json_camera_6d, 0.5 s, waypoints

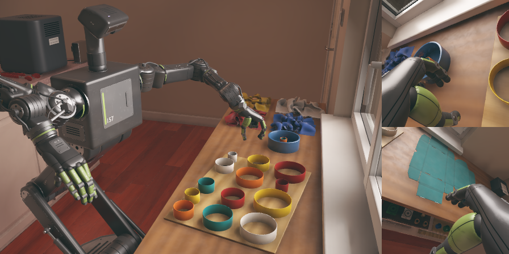R -287 152 925, 1 92 38, 87 19 -46, 96, tips 15 -12 123, 21 106 124, 4 106 125, -13 107 122, -28 104 102. L 258 40 1566, 1 92 38, -97 9 -20, 52, tips 15 -13 124, 24 -80 125, 6 -80 125, -10 -41 66, -21 -38 59. Base. Camera 728, -1 -92 -38
{"right": {"position": [-0.287, 0.152, 0.925], "rotation": [0.499, -0.334, 0.800, 0.867, 0.186, -0.463], "gripper": 0.096, "thumb": [0.015, -0.012, 0.123], "index": [0.021, 0.106, 0.124], "middle": [0.004, 0.106, 0.125], "ring": [-0.013, 0.107, 0.122], "little": [-0.028, 0.104, 0.102]}, "left": {"position": [0.258, 0.040, 1.566], "rotation": [0.222, 0.371, -0.902, -0.975, 0.092, -0.203], "gripper": 0.052, "thumb": [0.015, -0.013, 0.124], "index": [0.024, -0.080, 0.125], "middle": [0.006, -0.080, 0.125], "ring": [-0.010, -0.041, 0.066], "little": [-0.021, -0.038, 0.059]}, "base": [0.000, 0.000, 0.000]}

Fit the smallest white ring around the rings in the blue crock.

{"right": {"position": [-0.287, 0.153, 0.925], "rotation": [0.499, -0.334, 0.800, 0.867, 0.186, -0.463], "gripper": 0.096, "thumb": [0.015, -0.012, 0.123], "index": [0.021, 0.106, 0.124], "middle": [0.004, 0.106, 0.125], "ring": [-0.013, 0.107, 0.122], "little": [-0.028, 0.104, 0.102]}, "left": {"position": [0.175, 0.074, 1.525], "rotation": [0.345, 0.357, -0.868, -0.939, 0.134, -0.318], "gripper": 0.053, "thumb": [0.015, -0.013, 0.124], "index": [0.024, -0.081, 0.125], "middle": [0.006, -0.081, 0.125], "ring": [-0.010, -0.041, 0.066], "little": [-0.021, -0.039, 0.059]}, "base": [0.000, 0.000, 0.000]}
